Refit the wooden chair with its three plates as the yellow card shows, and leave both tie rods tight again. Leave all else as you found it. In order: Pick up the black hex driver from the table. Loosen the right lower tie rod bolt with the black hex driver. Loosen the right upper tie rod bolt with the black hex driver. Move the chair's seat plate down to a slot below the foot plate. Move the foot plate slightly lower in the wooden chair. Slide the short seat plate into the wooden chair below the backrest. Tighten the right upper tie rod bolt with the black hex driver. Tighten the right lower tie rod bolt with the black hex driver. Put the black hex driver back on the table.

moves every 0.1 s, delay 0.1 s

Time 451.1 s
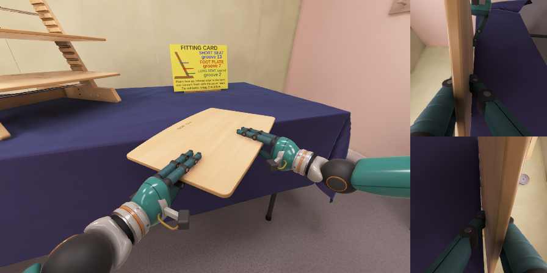C526 R529559362429501570499400501003t500507650i512527658m488527658e610517272 L491559329551502586499600498004t500489648i512467658m488468658e426547213 E488526

R499480500t500553451 L500479501i500543492m500543491
R499471502t500554450e509489501 L500470503t500454461i500545490m500545490
R498464504t500554451e510487502 L499463506503500500500i500547489m500547489
R497458507502500502500t500554450 L498457509t500453459i500549488m500549487
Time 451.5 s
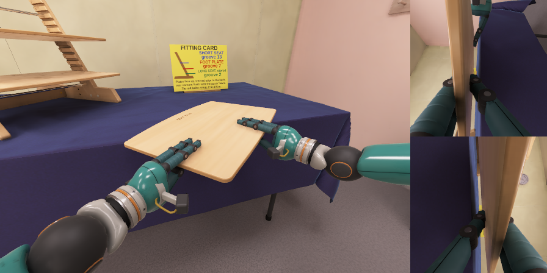C526 R529550363429501570499400501003t500507650i512527658m488527658e613515272 L491549330551502586499600498003t500489648i512469658m488469658e423546215 E488526

R496455509t500554451 L496454512t500453460i500551486m500551486
R495451510502500502500t500554450 L496450513503500500500t500452458i500553485m500552485
R494449510t500554451 L495448514i500555483m500553484e479483531
R494449508502501502500t500554450 L494448514502501500500t500452457i500555483m500554484e477478534
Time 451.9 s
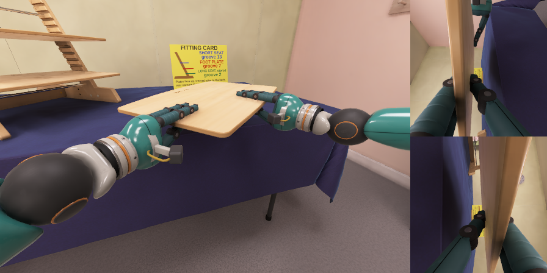C526 R527530368429500571501400501003t500507650i512527658m488527658e616510272 L489529335551502586498600499003t500490649i512469658m488470658e415541224 E488526

R493447507502502502500t500554451 L493447514502502500500t500451456i500556482m500554483e477474535
R492447504501502502500t500554450 L492447514502503500500t500451455m500555482
R493446503502502501500t500554451 L492445514502503499500t500451456
R493445503502503501500t500554450 L492444514502503499500t500450454m500555481
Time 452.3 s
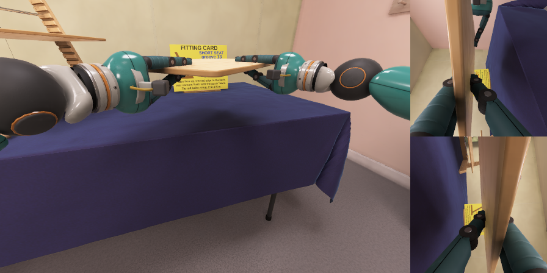C526 R525508372432500573501400501003t500507650i512527658m488527658e610519269 L486506339555501584497600500003t500490649i512470658m488471658e403529240 E488526

R493445504501503501500t500554451 L492445514502503500500t500450455m500555481
R493445504501503501500t500554450 L491444514501503500500
R493444503502503501500t500554451 L491444515501503499500t500450455m500555481
R493447503502503501500t500554450 L492447514501503499500t500450454
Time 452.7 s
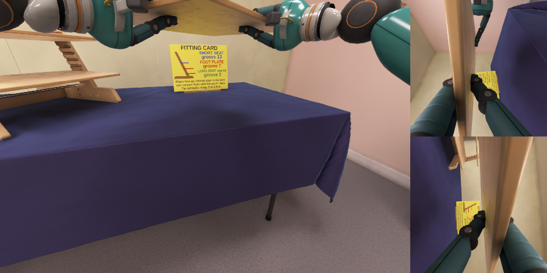C526 R524484374436500577501400501003t500507650i512527658m488527658e600523276 L483483344559501581497600500003t500491649i512471658m488471658e393511253 E488526

R493453503502502501500t500554451 L492452513502502499500t500450455
R494462502502501501500t500554450 L494462510502501499500t500450454
R496474500502501501500t500554451 L496473508501501499500t500450455
R497485499t500554450 L497484506t500450454
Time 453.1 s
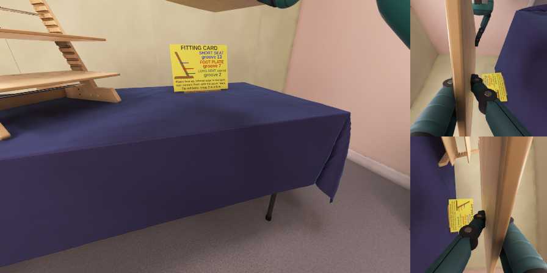C526 R522467377439500580501400500003t500507650i512527658m488527658e594517287 L480466348562501578498600500003t500491649i512471658m488471658e388493260 E488526

R497493499t500554451 L498493504t500450455
Rt500554450 L499497503t500450454
Rt500554451 Lt500450455
Rt500554450 Lt500450454
R498494497t500554451 L499495502502499499500t500450455
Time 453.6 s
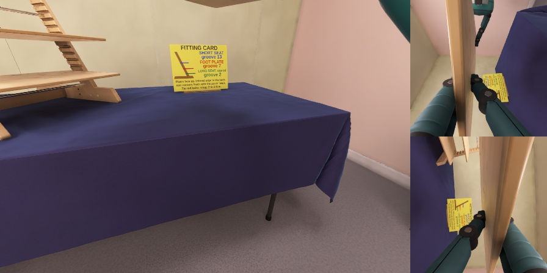C526 R522464377440500580501400500003t500507650i512527658m488527658e593515289 L480463348563501578497600500003t500491649i512471658m488471658e387489261 E488526

R498484496503499501500t500554450e502488498 L500485501t500450454e506496499
R498473496t500554451e505474495 L500474500503499500500t500450455e509488496
R498465495504499502500t500554450e506465494 L500467500t500450454e510482494
R498469496t500554451e506466494 L499469501502499499500t500450455e510481494
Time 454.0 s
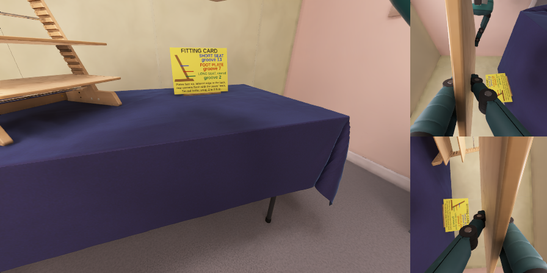C526 R522461375440498580502400498003t500507650i512527658m488527658e594515288 L480461347563500578497600503003t500491649i512471658m488471658e388491259 E488526

R498474497t500554450e504469493 L499474502t500450454e510481493
R498480499t500554451e503472490 L499481503t500450455e510481491
R498486500t500554450e502473488 L499486504t500450454e510482489
R498495501500499500500t500554451e502476485 L499494505499499499500t500450455e511484487
